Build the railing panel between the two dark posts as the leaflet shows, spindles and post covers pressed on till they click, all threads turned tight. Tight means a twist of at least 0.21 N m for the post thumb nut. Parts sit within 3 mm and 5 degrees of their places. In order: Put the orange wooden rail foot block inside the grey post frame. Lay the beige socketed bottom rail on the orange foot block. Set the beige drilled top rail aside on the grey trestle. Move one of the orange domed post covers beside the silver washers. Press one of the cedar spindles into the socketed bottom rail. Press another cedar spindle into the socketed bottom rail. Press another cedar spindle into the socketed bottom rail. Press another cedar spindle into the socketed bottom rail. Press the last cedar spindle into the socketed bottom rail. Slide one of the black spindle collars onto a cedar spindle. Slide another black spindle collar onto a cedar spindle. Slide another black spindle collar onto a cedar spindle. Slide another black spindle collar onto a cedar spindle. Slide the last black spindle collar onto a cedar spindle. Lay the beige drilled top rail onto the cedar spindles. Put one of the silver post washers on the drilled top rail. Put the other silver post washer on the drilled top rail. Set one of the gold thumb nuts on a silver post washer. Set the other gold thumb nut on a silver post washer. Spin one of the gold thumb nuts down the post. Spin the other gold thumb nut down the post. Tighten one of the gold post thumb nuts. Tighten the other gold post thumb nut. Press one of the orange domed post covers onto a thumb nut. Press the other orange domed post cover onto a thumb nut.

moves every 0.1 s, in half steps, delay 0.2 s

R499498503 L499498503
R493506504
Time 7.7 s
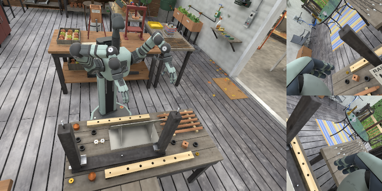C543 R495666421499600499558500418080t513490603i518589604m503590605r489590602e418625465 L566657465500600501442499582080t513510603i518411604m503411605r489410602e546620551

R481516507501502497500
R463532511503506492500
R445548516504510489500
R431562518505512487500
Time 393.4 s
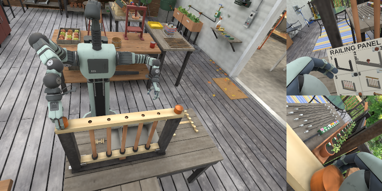C543 R427663362499600500527500404045t511511604i520569605m505568605r491536547e379606443 L549714477461587469437500577060t512497604i520424605m505424605r492466556e534686574

R495458512497500499500t501491500i500508500m500510500r500499504
R490450529i499510500m500512500r501498505
R483450553497500499500t500494500i499506500m500507500r501498506
R471460578t500498500i500501500m500501500r500499505
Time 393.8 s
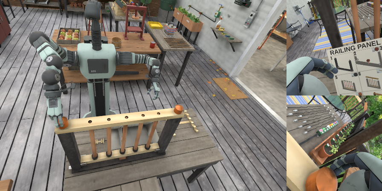C543 R426658363499600499527499404053t512508604i520574605m505573605r491536548e380604445 L549714477461587469437500577060t512497604i520424605m505424605r492466556e534686574

R461472599i500498500m500497500
R450484607t500501500i500497500m500496500r500500502
R443492603i500497500e406506550
R438498597e399530529
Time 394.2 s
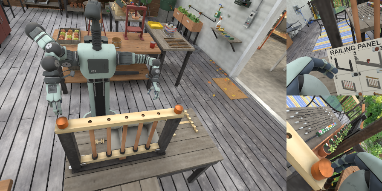C543 R421649377499600497526498404064t513502604i520579605m505579605r491534554e370598456 L549714477461586468437500577060t512497604i520424605m505424605r492466556e534686574

R438500583e407542519
R450500562e432538511
R467500543e457530503
R484500521
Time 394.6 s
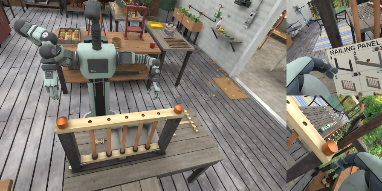C543 R409648397500600497526497404060t513503604i520576605m505576605r492534555e350602465 L549714477461587468437500577060t512497604i520424605m505424605r492466556e534686574

R495500507
hold
hold
hold
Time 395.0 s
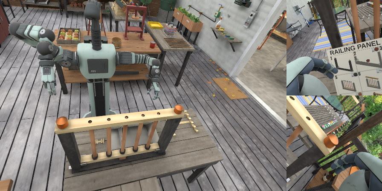C543 R404648403499600497526497404060t513503604i520576605m505576605r492534555e344606465 L548714477461587468437500577060t512497604i520424605m505424605r492466556e534686574

hold
hold
hold
hold
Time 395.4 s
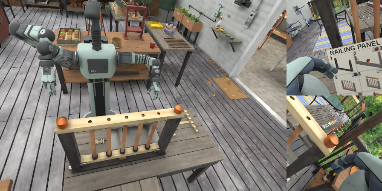C543 R405648403499600498526498403060t513503604i520576605m505576605r492534555e344606465 L549714477461587469437500577060t512497604i520424605m505424605r492466556e534686574

hold
hold
hold
hold
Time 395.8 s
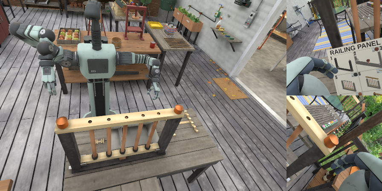C543 R405648403499600498526498403060t513503604i520576605m505576605r492534555e344606465 L549714477461587469437500577060t512497604i520424605m505424605r492466556e534686574

done
